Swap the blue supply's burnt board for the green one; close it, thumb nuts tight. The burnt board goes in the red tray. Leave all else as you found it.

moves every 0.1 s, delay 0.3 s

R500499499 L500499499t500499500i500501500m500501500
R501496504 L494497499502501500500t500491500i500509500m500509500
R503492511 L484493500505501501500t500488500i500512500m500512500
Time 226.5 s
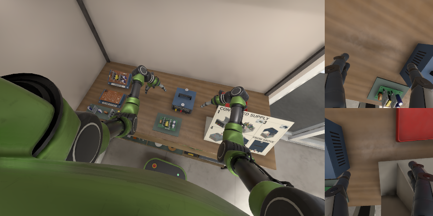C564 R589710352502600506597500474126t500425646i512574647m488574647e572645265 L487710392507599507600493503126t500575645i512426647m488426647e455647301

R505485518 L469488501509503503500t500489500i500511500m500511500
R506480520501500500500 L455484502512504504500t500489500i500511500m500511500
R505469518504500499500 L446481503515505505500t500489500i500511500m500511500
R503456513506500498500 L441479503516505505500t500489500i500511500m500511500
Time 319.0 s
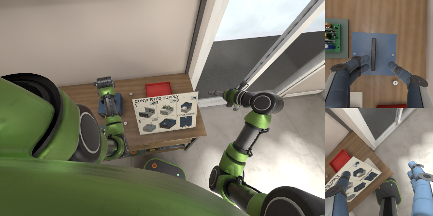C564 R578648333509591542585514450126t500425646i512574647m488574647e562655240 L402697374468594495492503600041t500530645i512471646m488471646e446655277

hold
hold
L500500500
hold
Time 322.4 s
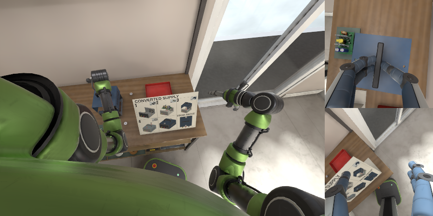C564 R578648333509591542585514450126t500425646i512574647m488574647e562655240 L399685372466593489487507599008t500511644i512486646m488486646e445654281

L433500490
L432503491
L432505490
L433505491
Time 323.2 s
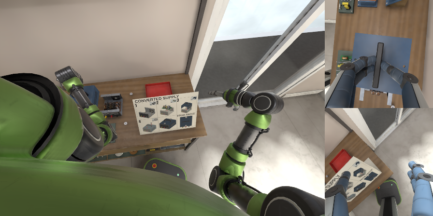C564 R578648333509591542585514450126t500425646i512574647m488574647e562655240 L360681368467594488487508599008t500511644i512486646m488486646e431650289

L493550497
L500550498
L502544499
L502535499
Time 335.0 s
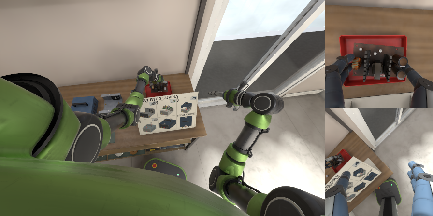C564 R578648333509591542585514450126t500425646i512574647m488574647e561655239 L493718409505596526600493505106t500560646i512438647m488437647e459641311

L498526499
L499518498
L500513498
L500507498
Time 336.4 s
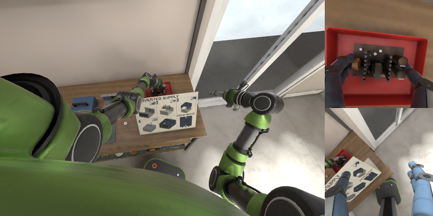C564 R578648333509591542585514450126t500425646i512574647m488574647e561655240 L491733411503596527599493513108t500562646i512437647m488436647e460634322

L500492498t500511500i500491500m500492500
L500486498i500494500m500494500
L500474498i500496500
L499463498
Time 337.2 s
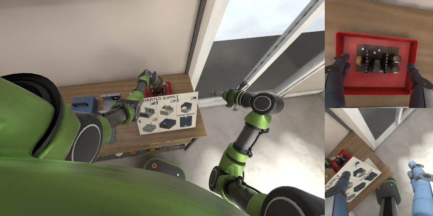C564 R578648333509591542585514450126t500425646i512574647m488574647e561655239 L491724411503596527599493512126t500575646i512427647m488427646e459639315

L470460484
L455475477502500501500
L444489472
L440496470502499501500
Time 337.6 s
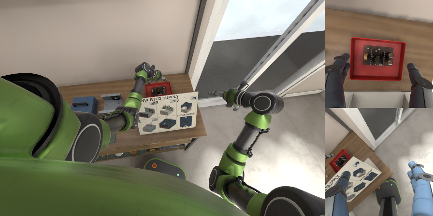C564 R578648333509591542585515450126t500425646i512574647m488574647e561655240 L489706410504596527599493512126t500575646i512427647m488427646e457644308

L439498468502499500500
L440499467502499500500
L441499464502500501500
L443500462502500501500
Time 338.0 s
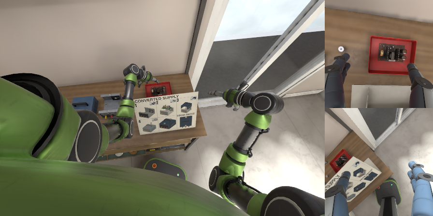C564 R578648333509591542585515450126t500425646i512574647m488574647e562655240 L469702400503595530599493513126t500575646i512427647m488427646e450650294

L445500459502500501500
L447500457
L449500454502500501500
L451500452
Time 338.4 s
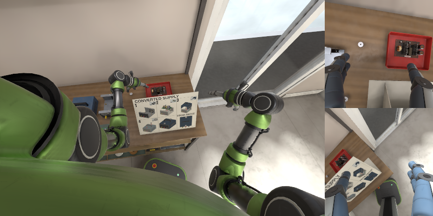C564 R578648333509591542585515450126t500425646i512574647m488574647e562655240 L451702390503595532599493513126t500575646i512427647m488427646e447653286

L453500449502499501500
L455499448
L456499447501499500500
L457500447501500500500
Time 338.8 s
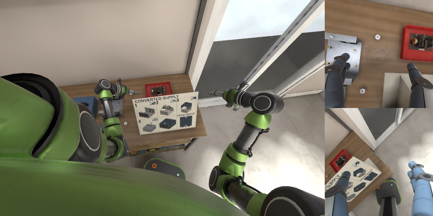C564 R578648333509591542585515450126t500425646i512574647m488574647e562655240 L433702374502594535599493513126t500575646i512427647m488427646e446656272

L457500446501500501500
L457501447501500501500
L458506448501499501500
L461513452501499501500
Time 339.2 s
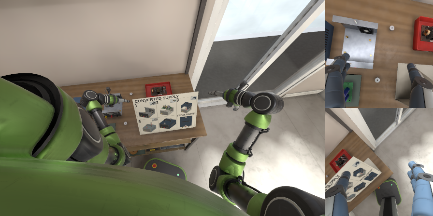C564 R578648333509591542585515450126t500425646i512574647m488574647e562655240 L418702357502593537599492513126t500575646i512427647m488427646e449656264

L471524464
L482532477
L491532489
L496525495
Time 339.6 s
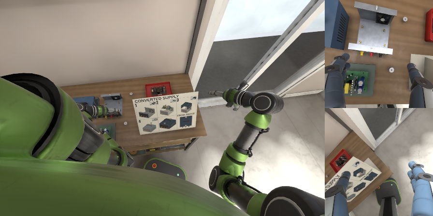C564 R578648333509591542585515450126t500425646i512574647m488574647e562655240 L405705342502592538599493514126t500575646i512427647m488427646e452656261

L499515498
L500507499500500500500
hold
hold
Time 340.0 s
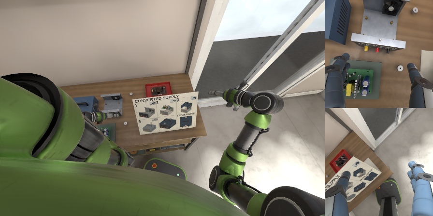C564 R578648333509591542585514450126t500425646i512574647m488574647e562655240 L403714339501593538599493514126t500575646i512427647m488427646e451656261

hold
B499500500
B491502500
B476506500
B462510500
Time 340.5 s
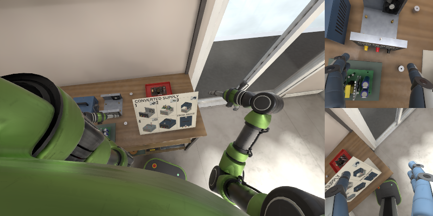C564 R578648333509591542585514450126t500425646i512574647m488574647e562655240 L403715339501592538599493514126t500575646i512427647m488427646e451656261

B454513500
B454513500
B460510500
B474506500
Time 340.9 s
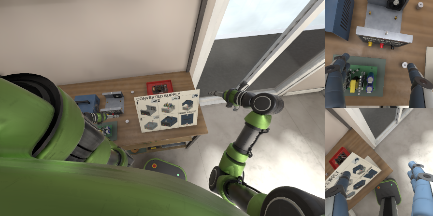C564 R577648331509591541585515450126t500425646i512574647m488574647e558655234 L401715337501593538599493514126t500575646i512427647m488427646e448656256

hold
hold
hold
hold
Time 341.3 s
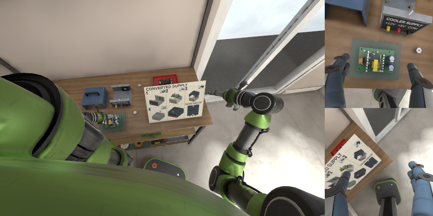C563 R579646335510590542585514450126t500425646i512574647m488574647e565655244 L404715341502592539599492514126t500575646i512427647m488427646e454657265

hold
hold
hold
hold
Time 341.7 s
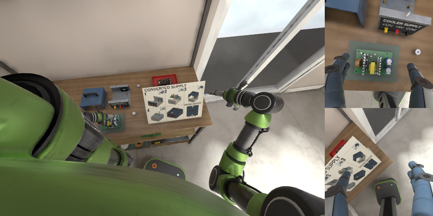C564 R578648333509591541585515450126t500425646i512574647m488574647e560655238 L402715338501593537599493514126t500575646i512427647m488427646e449656259

hold
hold
hold
hold
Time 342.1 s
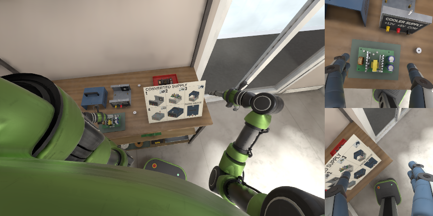C564 R579647334509590542585514450126t500425646i512574647m488574647e563655242 L403715340501592538599493514126t500575646i512427647m488427646e452656262

hold
L497510495
L495521494500501500500
R501500500 L495529495
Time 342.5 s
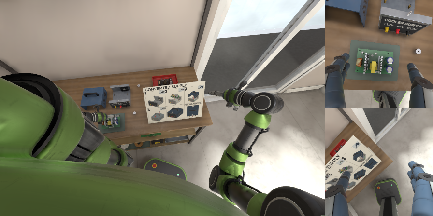C564 R578648333509591541585514450126t500425646i512574647m488574647e561655240 L403715339501593538599493514126t500575646i512427647m488427646e451656261

L496531496
L499527498
L500521498
L500512498
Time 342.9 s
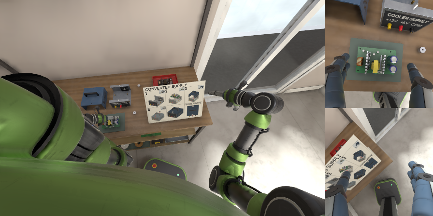C564 R578648333509591542585514450126t500425646i512574647m488574647e562655241 L402720338502592538599493513126t500575646i512427647m488427646e450656262

hold
hold
hold
hold
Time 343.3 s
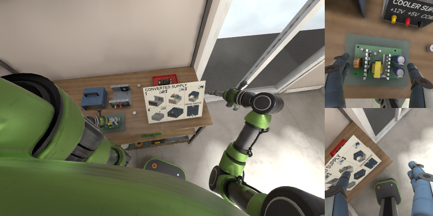C564 R578648333509591542585514450126t500425646i512574647m488574647e562655240 L401728337502593538599493513126t500575646i512427647m488427646e449656263

hold
hold
hold
L501500499
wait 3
L500500500t500496500i500504500m500505500
Lm500506500
L500500500t500496500i500504500
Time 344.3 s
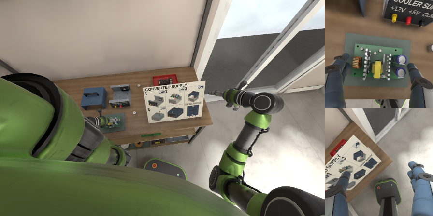C564 R578648333509591542585514450126t500425646i512574647m488574647e562655240 L401729338502593538599493513126t500574646i512427647m488427646e449656263

L501501500t500496500i500504500m500505500
Lt500496500i500504500m500505500
L501501499t500496499i500504499m500505500
L500501499t500497499i500503499m500500501
L500501499i500504500
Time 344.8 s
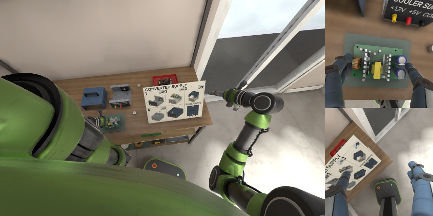C564 R578648333509591542585514450126t500425646i512574647m488574647e562655240 L402729338502593538599493513117t500568646i512434647m488434646e449656263

Lt500499500i500501500m500502500
Lt500492502i500505501m500508501
Lt500485503i500511502m500513501
Lt500480503i500515503m500515502
Lm500515502
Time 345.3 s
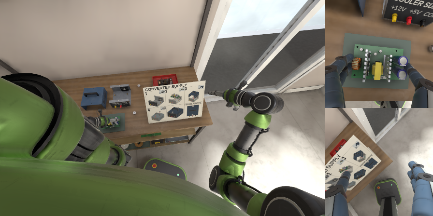C564 R578648333509591542585514450126t500425646i512574647m488574647e562655240 L401730338502593538599493513113t500566645i512436646m488435647e449656263

Lt500482502i500515502m500516502
L500497499
L500493499
L500483499m500517502
L500470499501500500500
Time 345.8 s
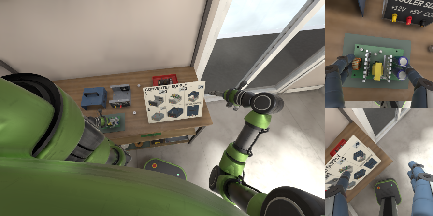C564 R578648333509591542585514450126t500425646i512574647m488574647e562655240 L401730338502593538599493513107t500562646i512438647m488437647e449656263

L500458499
L501448498
L502444503
L503445511
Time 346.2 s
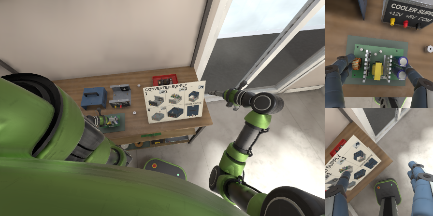C564 R578648333509591541585514450126t500425646i512574647m488574647e562655240 L402722338501592538599493513107t500562646i512439647m488437647e450656262

L506455526
L509471543500501500500
L512485555
L513493562
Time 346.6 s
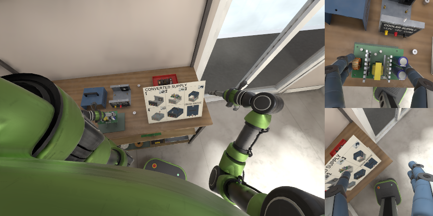C564 R578648333509591542585514450126t500425646i512574647m488574647e562655240 L402707340501592538599493513107t500562646i512439647m488437647e451656262

L514496564501501499500
L514497564501502499500
L514498564
L514498564
